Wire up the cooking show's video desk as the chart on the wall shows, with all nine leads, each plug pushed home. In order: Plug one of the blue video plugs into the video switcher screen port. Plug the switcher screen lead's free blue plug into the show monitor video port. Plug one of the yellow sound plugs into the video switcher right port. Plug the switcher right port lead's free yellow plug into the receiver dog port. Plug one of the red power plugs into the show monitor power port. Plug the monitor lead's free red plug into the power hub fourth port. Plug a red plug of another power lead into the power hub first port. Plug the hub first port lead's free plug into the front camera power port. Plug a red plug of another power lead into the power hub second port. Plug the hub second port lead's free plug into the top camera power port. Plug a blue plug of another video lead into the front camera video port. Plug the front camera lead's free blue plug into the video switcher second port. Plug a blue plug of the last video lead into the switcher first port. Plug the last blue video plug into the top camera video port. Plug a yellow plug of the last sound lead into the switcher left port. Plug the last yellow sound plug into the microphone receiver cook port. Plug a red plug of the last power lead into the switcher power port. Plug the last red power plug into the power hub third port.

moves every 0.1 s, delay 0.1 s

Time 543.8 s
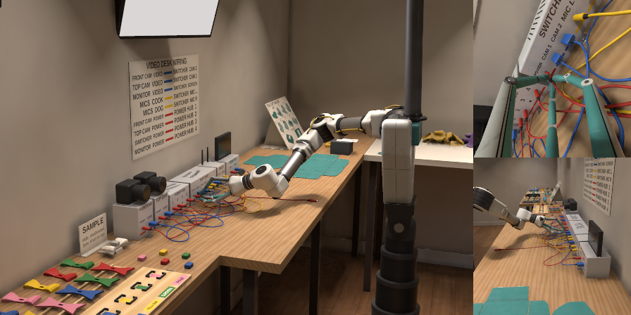C513 R466666816415539537535592484006t500487700i506503699m493504700e591599841

R499497502m505491496
R498497501i494495498m506492496
hold
R497499500
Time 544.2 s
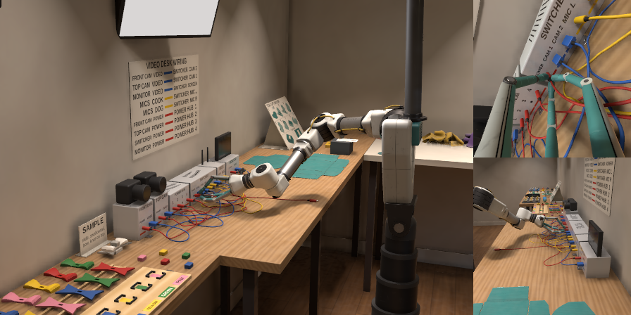C513 R466665817415539537535592484006t500485700i506501699m494502699e591599842

hold
R497500501
hold
hold
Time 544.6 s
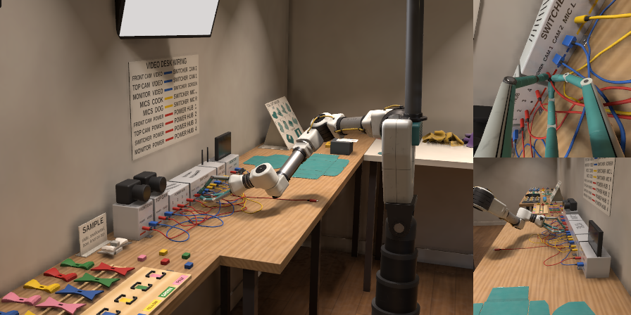C513 R466665816415539537535592484006t500485700i506501699m494502699e591599842

R497499501
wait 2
R498500501
R500501500
R500503500
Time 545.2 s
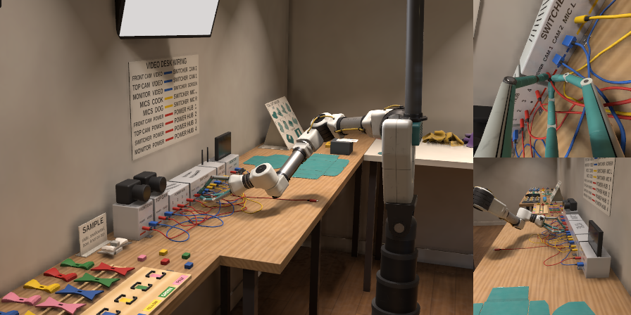C513 R466665816415539537535592484006t500485700i506501699m494502699e591599841

R500503500
R499502501
hold
hold
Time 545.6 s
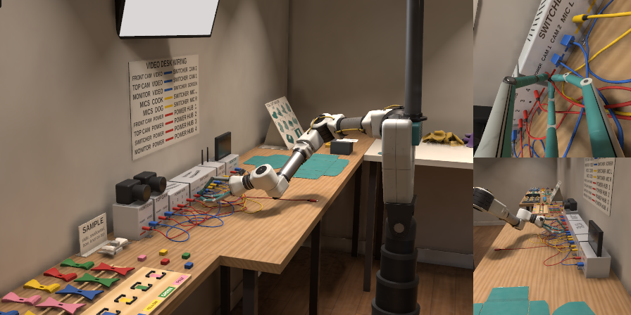C513 R466666817415539537535592484006t500485700i506501699m494502699e591600841

R498498500
R497499499
hold
R497501500
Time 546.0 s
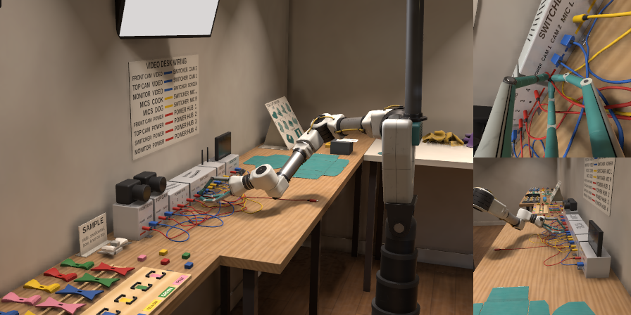C513 R466666817415539537535592484006t500485700i506502699m494502699e591600841

R497501502
R497500502
R497499502
hold
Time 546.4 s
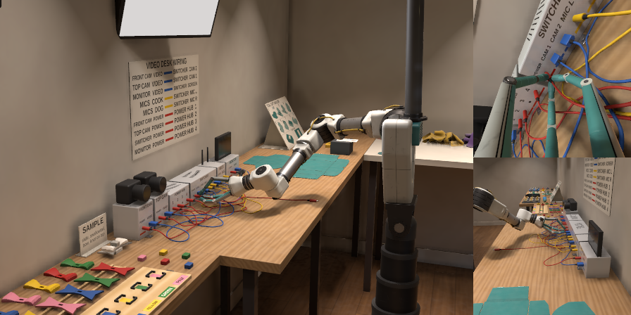C513 R466666817415539537535592484006t500485700i506502699m493502699e591600841

hold
R498498501
R500498500
hold
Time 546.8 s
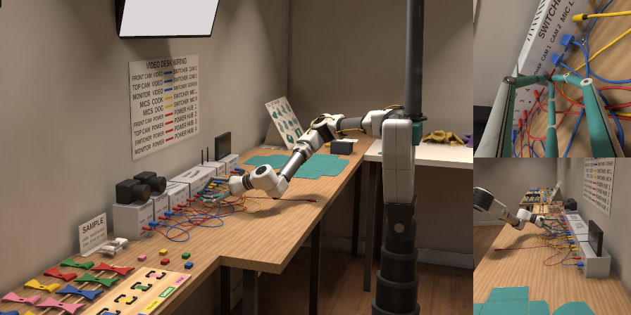C513 R466666817415539537535592484006t500485700i506502699m493502699e591600841

R500499501
hold
R499499502
hold
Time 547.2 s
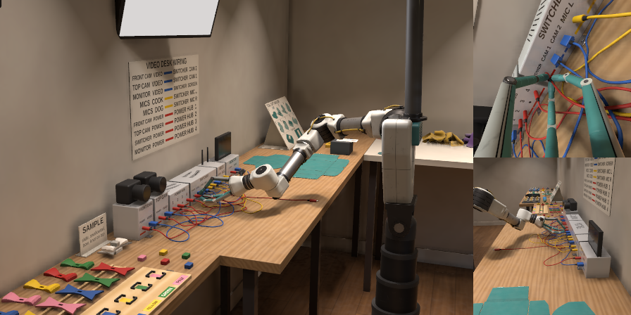C513 R466666817415539537535592484006t500485700i506502699m493502699e591600842

R498498500
R497498499
R497499499
R497500500
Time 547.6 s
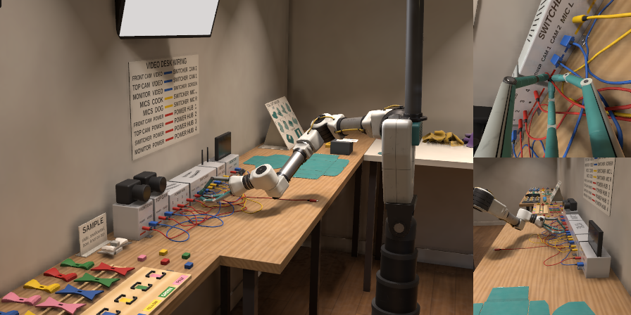C513 R466666817415539537535592484006t500485700i506502699m493502699e591600842

R497501501
R497500502
R497498502
hold
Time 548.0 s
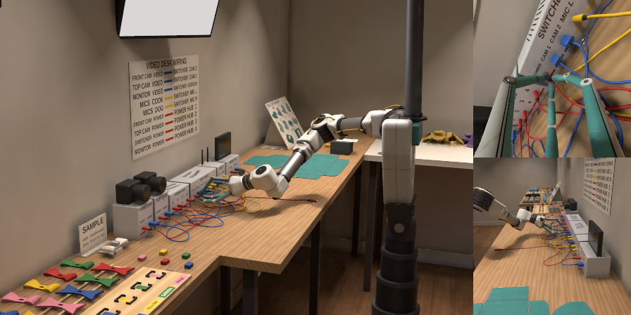C513 R466666817415539537535592484006t500485700i506502699m493502699e591600841

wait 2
R498499500
R499499499e498497499
R500499498
R500499497
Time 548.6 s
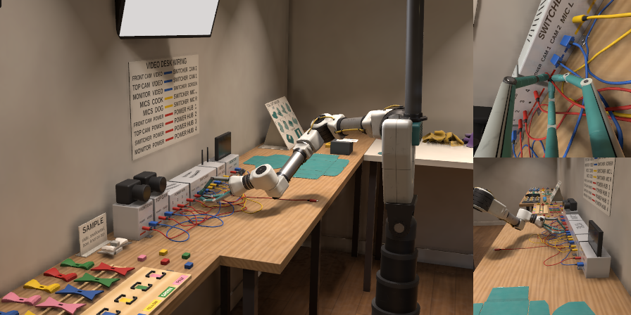C513 R466666817415539537535592484006t500485700i506502699m494502699e591600842

R500499497
hold
hold
R500499499
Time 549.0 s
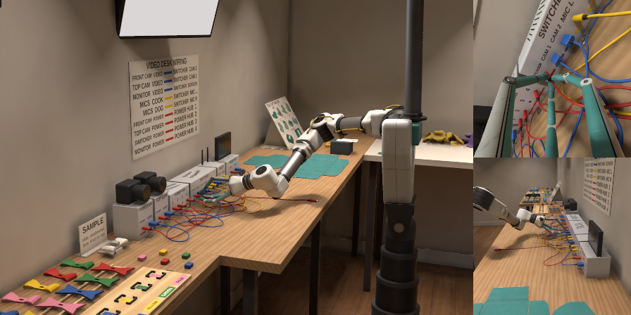C513 R466666816415539537535592484006t500485700i506502699m493502699e591599841

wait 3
R501499500
hold
R500499500
hold
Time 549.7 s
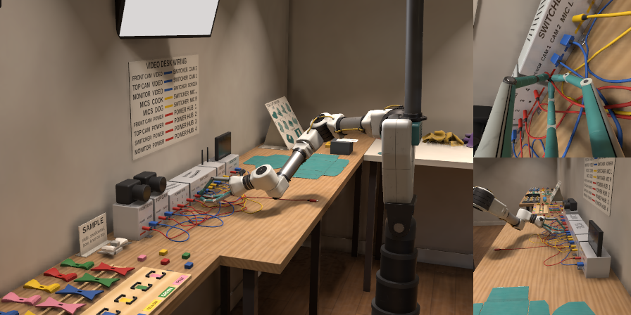C513 R466666817415539537535592484006t500485700i506502699m493502699e591599841

R499499499
R498499499
R498500499
R498500500
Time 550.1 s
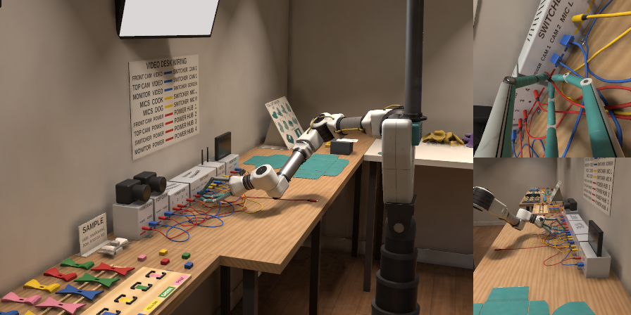C513 R466666817415539537535592484006t500485700i506502699m493502699e591599841

hold
R498499501
R498498501
R497498501
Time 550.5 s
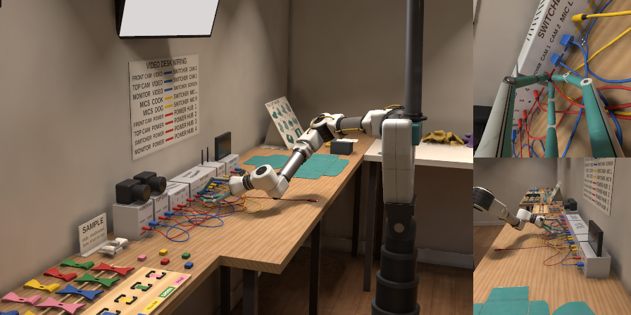C513 R466667817415539537535592484006t500485700i506502699m493502699e591599841

hold
R496499501
R496499501
hold
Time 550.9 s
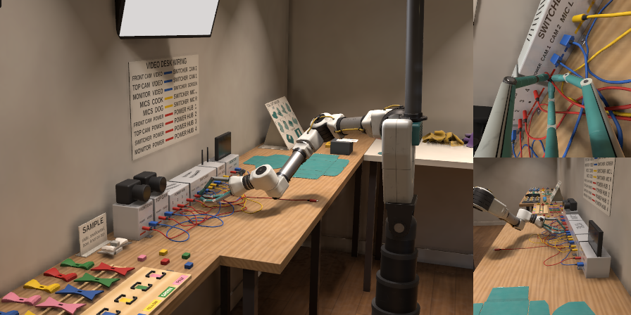C513 R466666817415539537535592484006t500485700i506502699m493502699e591599841

hold
R496498502
hold
hold
hold
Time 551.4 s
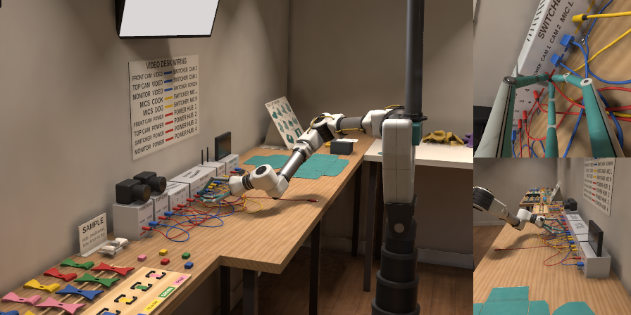C513 R466666817415539537535592484006t500485700i506502699m493502699e591599841

R495498501
hold
R495499501
hold
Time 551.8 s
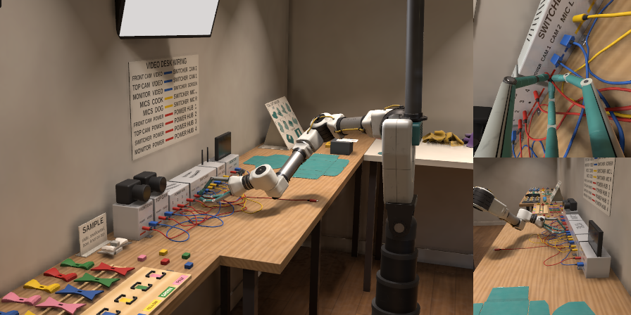C513 R466666817415539537535592484006t500486700i506502699m493503699e591599841

hold
hold
hold
Rt500495499i504502499m496502499
Rt500496499
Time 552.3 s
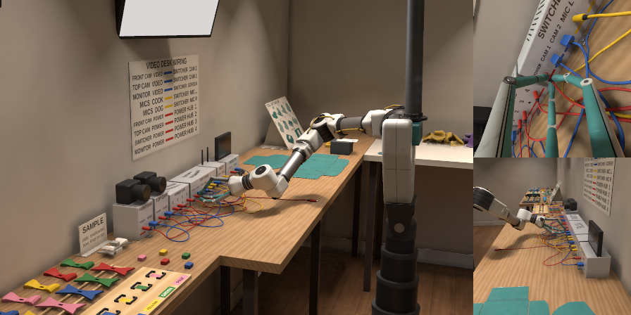C513 R466667817415539537535592484006t500486700i506502700m493503699e591599841

R497498501t500496499i504502499m496502499
Rt500495500i505503499m494503500
Rt500497501i507504501m492505501
Rt500499501i507505502m494504502
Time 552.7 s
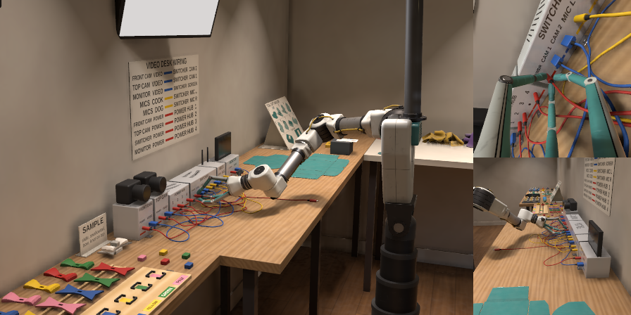C513 R464667818415539537535592484017t500480699i510505698m488506697e590599841

hold
Rt500501500m500501501
Rt500501500i501501500
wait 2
R504499498502499504500
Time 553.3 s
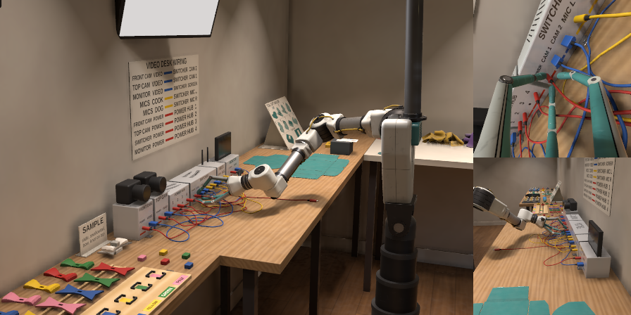C513 R465666818415539537535592484027t500480699i517510700m483510700e590599841

R507499497504497508500
R510500497505496511500
R511500497505496511500
R508500497504497508500
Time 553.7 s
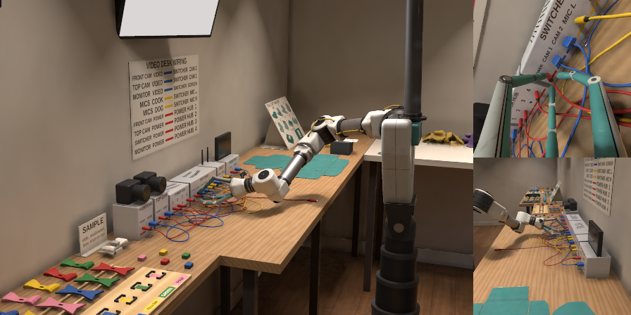C513 R466666817412530536528595489027t500480699i517510700m483510700e592602842

R505499497502498505500
hold
hold
hold
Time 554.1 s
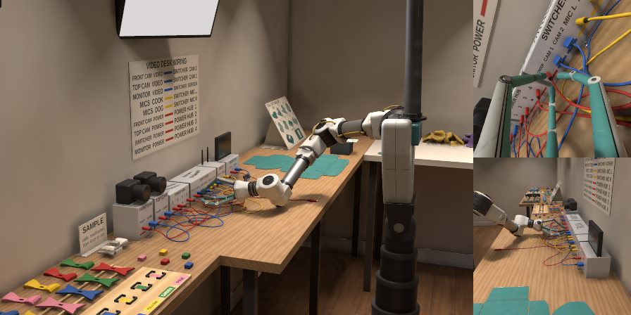C513 R468666817409524534523597491027t500480699i517510700m483510700e594605842

hold
hold
hold
R500499500
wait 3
Rt500513500i488493500m512493500
Rt500517498i476486490m524486490
